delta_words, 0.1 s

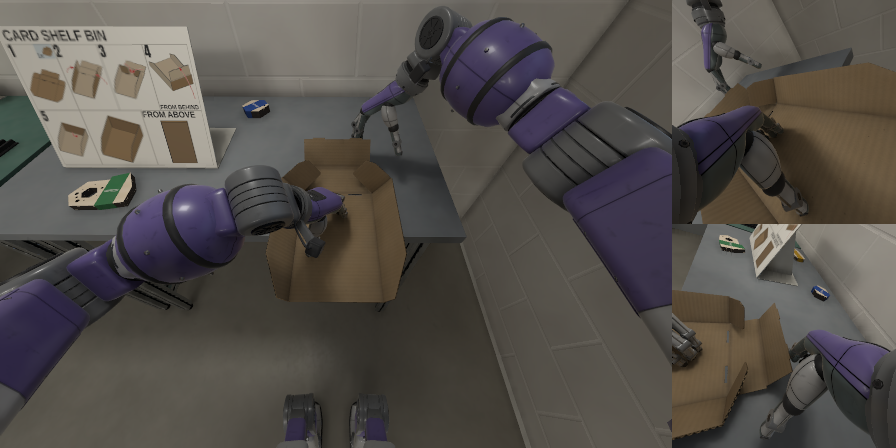R 95 333 464, 5 97 -25, -81 19 56, 96, tips 15 -12 123, 20 104 125, 4 107 125, -12 107 122. L -19 401 263, 1 100 3, -57 3 -82, 96, tips 15 13 122, 21 -106 124, 5 -107 125, -12 -107 122. Base. Head 0 55. Camera 1276, 0 82 58, 100 0 0

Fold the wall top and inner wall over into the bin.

R right 1 up 17 near 21 tipnear 1 ccw 8t501500500i502499500r500500500 L down 11 tipnear 1 close 7t500496501i500500500m501500502r500500500 B500500500
